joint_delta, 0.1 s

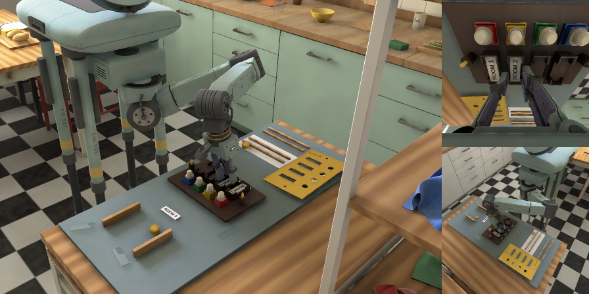R joints -58 111 74 118 70 106 26, 617 13 66, 0 24 -97, -100 -1 0, 26. Torso joints 568. Base. Camera 1330 -679 770, -62 58 -53, 67 74 1

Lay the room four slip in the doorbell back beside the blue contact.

R500501498499499501501508 B500500500
